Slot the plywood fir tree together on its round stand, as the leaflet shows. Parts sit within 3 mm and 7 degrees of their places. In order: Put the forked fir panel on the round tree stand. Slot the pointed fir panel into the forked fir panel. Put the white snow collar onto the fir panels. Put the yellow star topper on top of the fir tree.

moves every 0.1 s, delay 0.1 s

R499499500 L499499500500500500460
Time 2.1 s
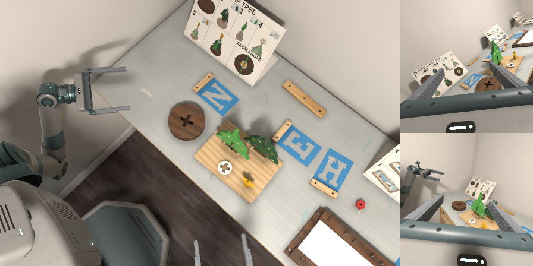C570 R514760267486511598599502513128e475802152 L436771395598510515512525404128e350833340

L503500500500502501460
L509500500499504503460
L522501503498508506460
L538500508496510509460
L550500513495511511484
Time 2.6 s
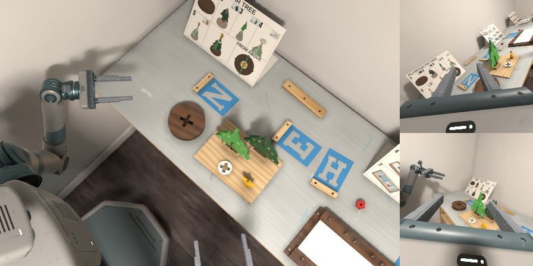C570 R514759267486511598599503513128e475802152 L441771396599515509505524403048e351832345

L557500515495511512500e540474560
L558500515495511511500e545473554
R498499499 L559501514495510511500e547472547
L560502513496510510500e547471540
L560504511496509510500
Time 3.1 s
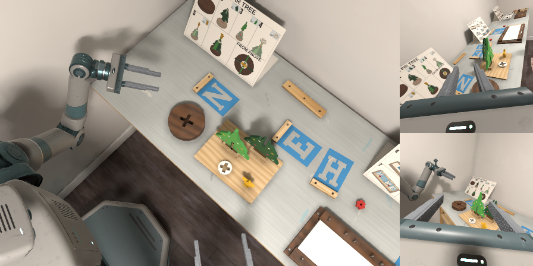C570 R514760267486511598599503513128e475802152 L466772402595531490485516402042e368821370

L561506508497510509500
L561509504497510510500
L561511499498510509500
L560513494498510509500
L559516488499510508500
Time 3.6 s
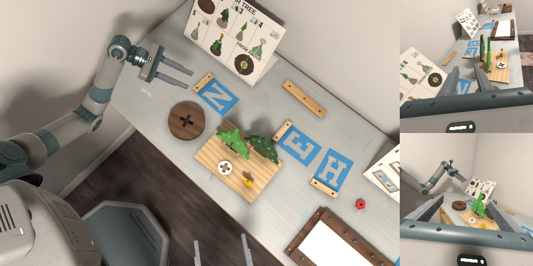C570 R514760267486511598599503513128e474802152 L494776404586543474468508406042e388808382

L557518483499511507500
L555520476500511507500
L553521471501511506500
L550522466501510505500
L547523462501510504500
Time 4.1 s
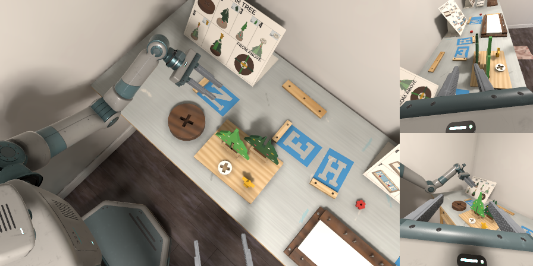C570 R514760267486511598599503513128e474802152 L518784395575552460452503412042e408798383

L544523458501510503500
L542523456501510503500
L539524455501509503500
L537523456500508502500
L531521461500506501500
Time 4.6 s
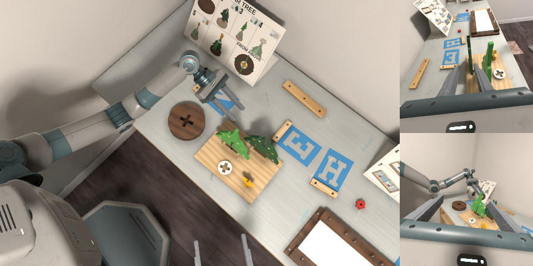C570 R514760267486511598599503513128e474802152 L537795377565556450439500421042e423792375

L524517470500504501500
L515512481501502501500
hold
L501501497
hold
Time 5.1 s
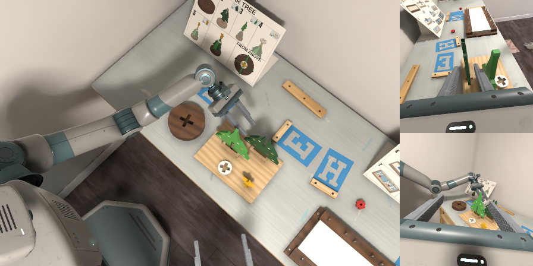C570 R514760267486511598599503513128e474802152 L546801366562558447435500424042e431790369

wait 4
L497498500
hold
hold
hold
L499499500
L504503496
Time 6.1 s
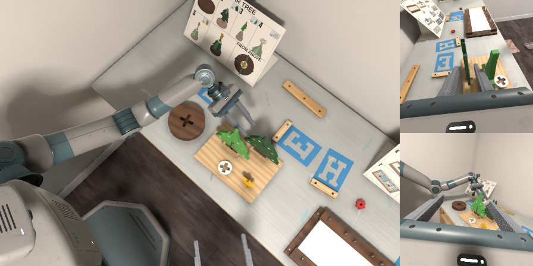C570 R514759267486511598599503513128e474802152 L546801366562558447435500424042e431790369

L510508491
L516515485
L520518482
L520518483
L517514486
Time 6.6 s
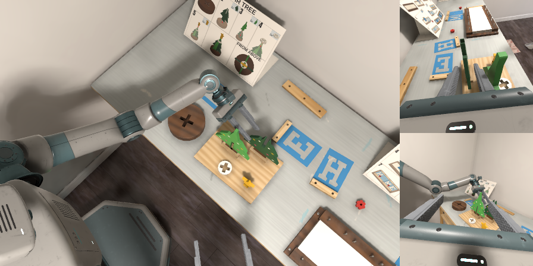C570 R514760267486511598599503513128e474802152 L551806362562558446435500424042e434789365

L509508492
L503503496
hold
L499499500500500499460
L498499500500500500460
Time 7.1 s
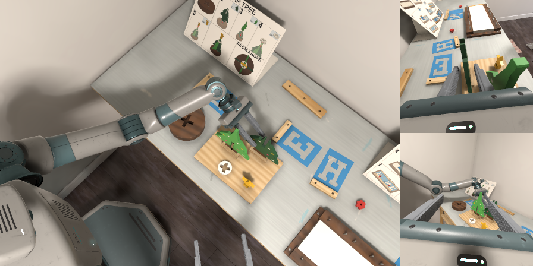C570 R514760267486511598599503513128e474802152 L556810358562558447435500424042e437788362

L498499500500500500463
hold
hold
hold
L499488500
L498476501
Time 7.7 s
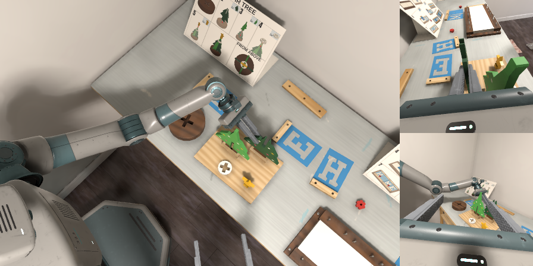C570 R514760267486511598599503513128e474802152 L556810358562557447435500424011e437789362

L495461504500499499500
L488454508500497499500
L475453518500495499500
L462457525501493499500
L451465531501493499500
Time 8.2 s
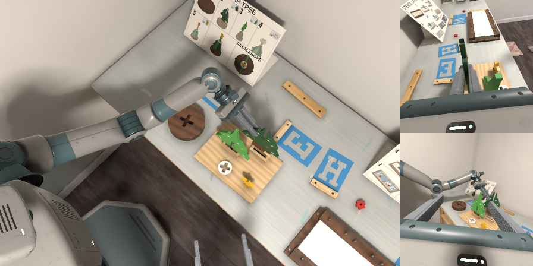C570 R514760267486511598599503514128e474802152 L549792363565558451439501421011e433788367

L444472532500493499500
L441479532500494499500
L438486531500495500500
L436492528500496500500
L434496527499496500500e455519519
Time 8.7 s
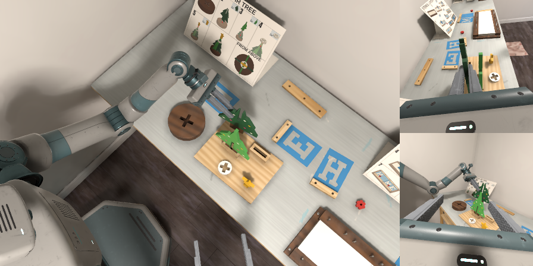C570 R514759267486511598599503513128e474802152 L524783377570558459448503415011e417797376

L434502525499496500500
L433508524499497500500
L434514521499498500500
L435519520498498501500
L439526517498498501500
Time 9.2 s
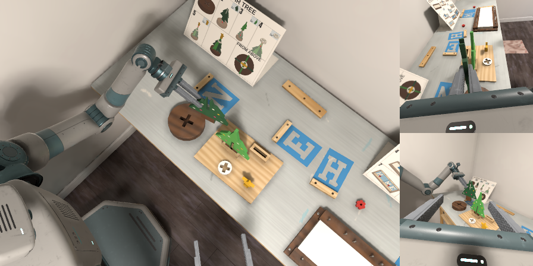C570 R514759267486511598599503514128e474802152 L499786387572557462452502412011e400805380

L444531515
L456533511499498500500
L470529508
L484520504
hold
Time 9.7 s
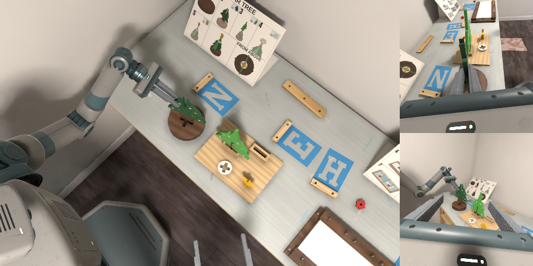C570 R513759267486511598599503513128e474802152 L479799392573557463455500411011e378815378

hold
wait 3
L499500500
L500501499
L500503499
L499504499
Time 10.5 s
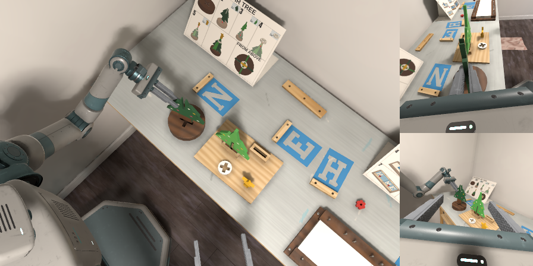C570 R514759267486511598599503513128e474802152 L479801392573557463455500411011e377815377

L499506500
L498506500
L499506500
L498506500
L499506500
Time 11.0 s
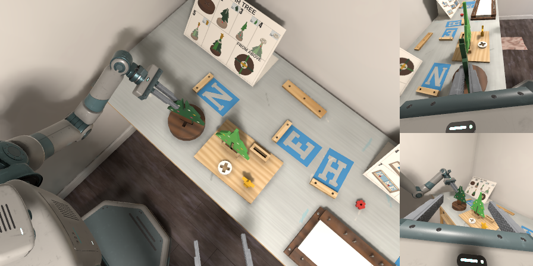C570 R514759267486511598599503513128e474802152 L479804392573557463455500411011e376816376

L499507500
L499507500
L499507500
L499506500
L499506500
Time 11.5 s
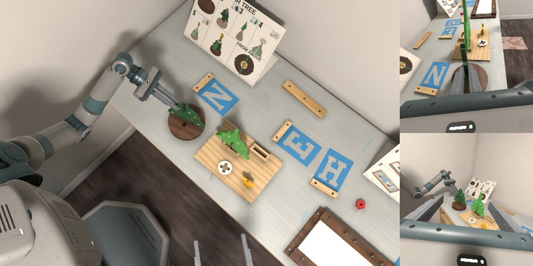C570 R514759267486511598599503513128e474802152 L479806392573557463455500411011e375817375

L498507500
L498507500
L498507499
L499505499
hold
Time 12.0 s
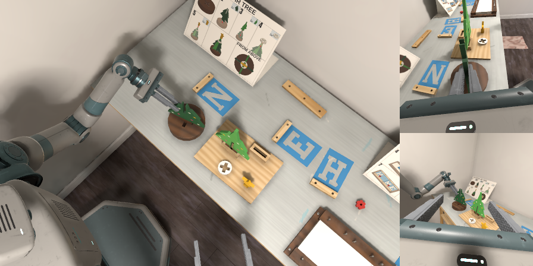C570 R514759267486511598599503513128e474802152 L479810392573557463455500411011e374818374

hold
hold
L499499500500500500531
hold
hold
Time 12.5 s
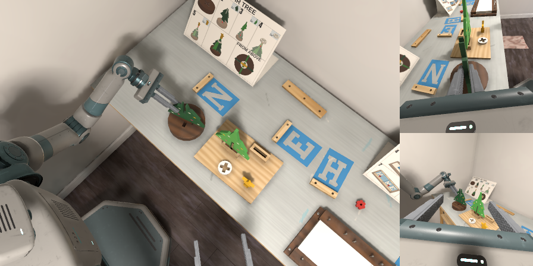C570 R514759267486511598599503513128e474802152 L479811392573557463455500411032e374818373

hold
L498498500
L493495503
L487490506
L479484510
L474480512
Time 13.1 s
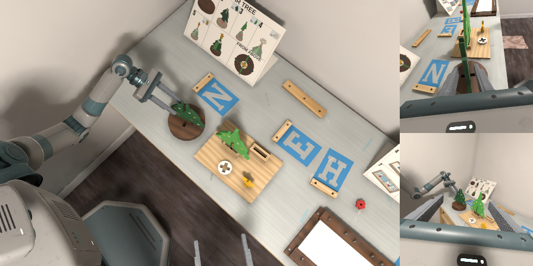C570 R514760267486511598599503513128e474802152 L478809393573557463455500411042e373818374

L475480512
L479484510
L487490506
hold
hold
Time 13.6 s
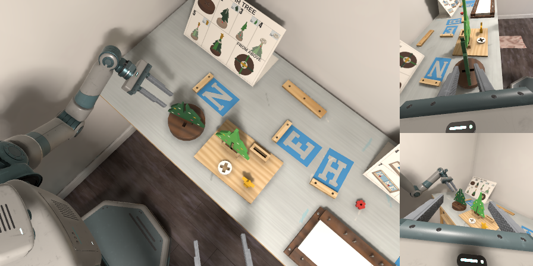C570 R513759267486511598599503513128e474802152 L468802398573557463455500411042e368815379

hold
B500499501
B499494509
B497484523
B496472540
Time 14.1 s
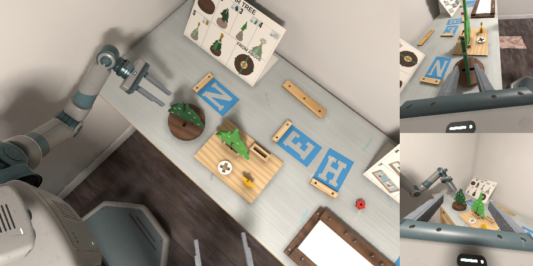C570 R514759269485511598599502515128e476802152 L466802398574557464456500410042e367815378

B495462553
B494455563
B493451569
B494450571
B494453567
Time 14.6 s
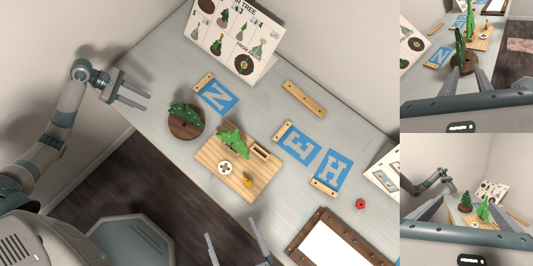C570 R521759277464511593593503536128e506802155 L446802394580557481477500403042e355815355

B495459559
B495467548
B497478533
B498490516
hold
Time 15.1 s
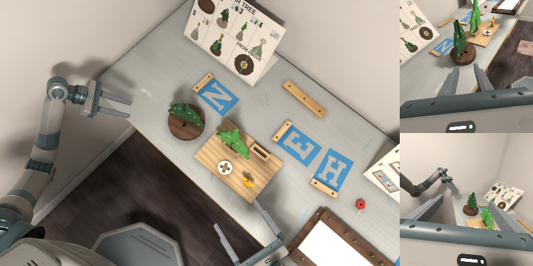C570 R525760286448511585585503552128e535802164 L432802387582557495494501400042e347815331

hold
hold
hold
hold
hold
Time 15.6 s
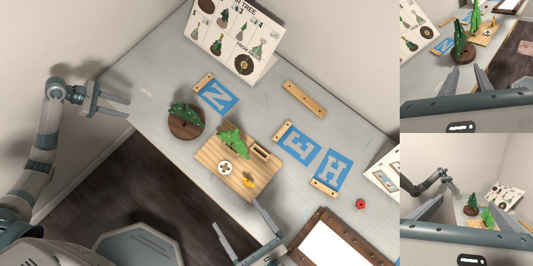C570 R525759286448511585585503552128e535802165 L431802388582557495494500400042e346815330

hold
hold
R502504508499499499460
R506511518498498498460
R512519532496497496460
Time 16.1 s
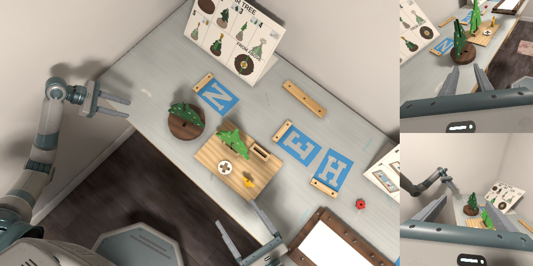C570 R525760288448512584585502552095e536802165 L431802388582557495494500400042e347815330

R517525541494495494460
R521529547492494492471
R523531550491493491500
R524532551491493491500
R524531551490493490500
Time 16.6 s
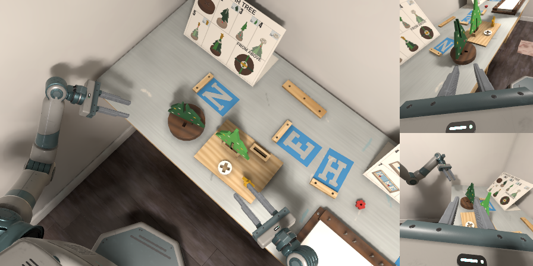C570 R533772307442524578580500560042e550796180 L431802388582557495494500400042e347815330

R524532550490493490500e525486565
R524532550489492489500e519488569
R522533551489492489500
R519534552490492489500
R513535551490493490500
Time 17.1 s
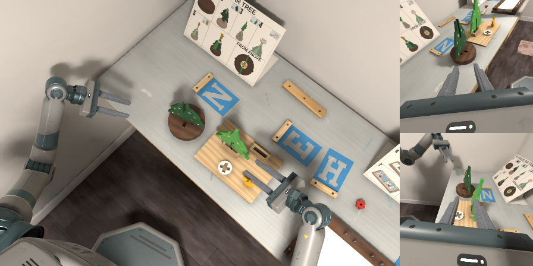C570 R545788331437546563571499571042e561789214 L431802388582558495494500400042e346815330

R506535548491494491500
R497530539493496492500
R491524528495497494500
R491514515
hold
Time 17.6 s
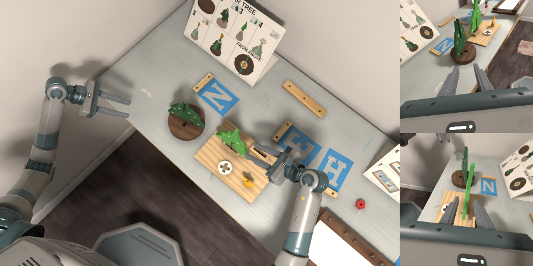C570 R545801347438557553565500576042e560786234 L431802388582557495494500400042e346815330

hold
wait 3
R499498499
hold
hold
hold
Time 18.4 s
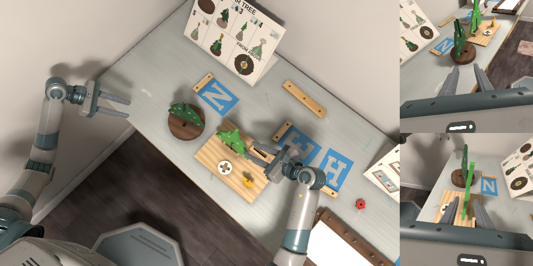C570 R545801348438558553565500576042e560787234 L431802388582557495494500400042e346815330

R494503503
R489509508
R482515514
R479519518
R478518517
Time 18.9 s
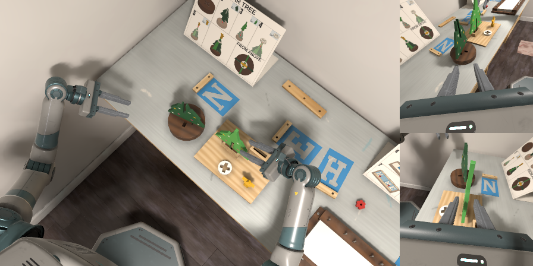C570 R540805352438558553565500576042e557789237 L431802388582557495494500400042e346815330

R482515514
R489508508
hold
R498500500
R499499499500500500460
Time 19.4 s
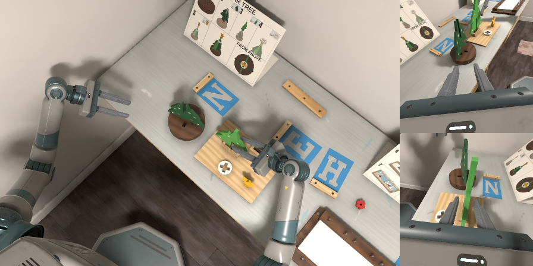C570 R535810356438558553565500576042e555791240 L431802388582557495494500400042e346815330

R499499500500500500460
R500499499500500500476
hold
R499499499
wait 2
R499489499
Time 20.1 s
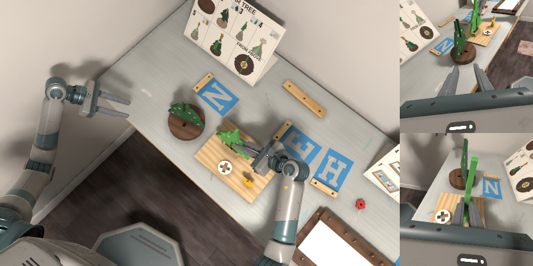C570 R535810356438558553565500576011e555791240 L431802388582557495494500400042e346815330

R499477499
R500462499e506488508
R500453499
R500444499501500500500
R499438499
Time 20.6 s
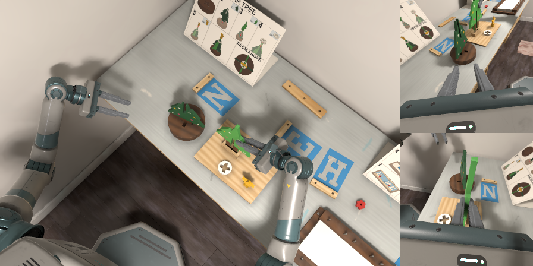C570 R535797356438558553565500576011e557788242 L431802388582557495494500400042e346815330

R499434499
R499432499
R499434499
R499437499e507470519
R499447499e504475518
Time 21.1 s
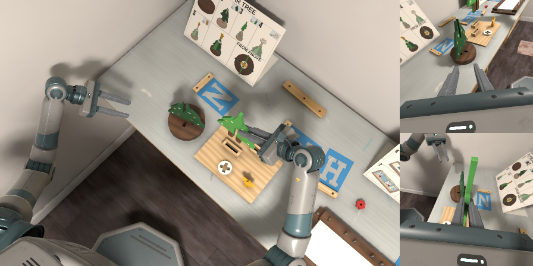C570 R535769356438558553565500576011e562775247 L431802388582557495494500400042e346815330

R499459499
R499475499
hold
hold
hold
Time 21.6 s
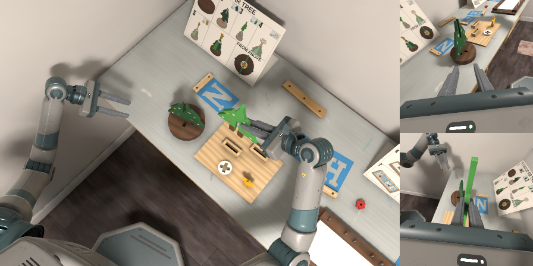C570 R535756356438558554565500576011e564767252 L431802388582557495494500400042e346815330

hold
R497499500
R494498502500501500500
R489497506500502500500
R483496510500504500500
R477496514500505500500e496500508
R472495517501507500500e497498509
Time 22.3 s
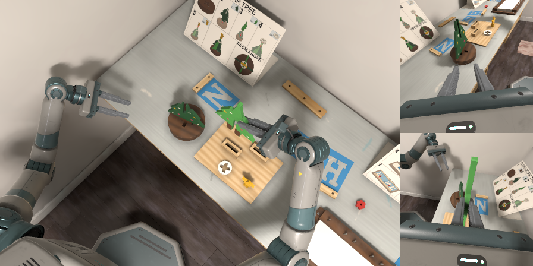C570 R531756359440558555568500574011e563767254 L431802388582557495494500400042e346815330

R469494519501508500500e497497509
R467494519501509500500e497496510
R465493520500511501500e496495512
R464493519500512501500e497492512
R465493518501513501500e498489512
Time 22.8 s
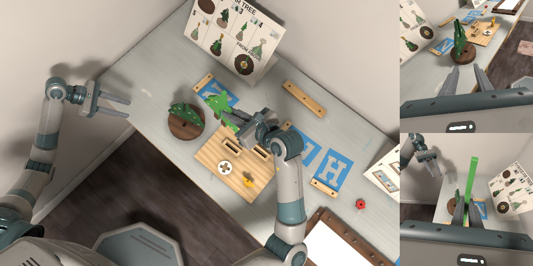C570 R519754366447558562576500565011e562766257 L431802388582557495494500400042e346815330

R466493517501513500500e499486512
R468494515501513500500e499484513
R469494514500514500500e498481515
R471495512500515500500e498477516
R472495511500515501500e497475517
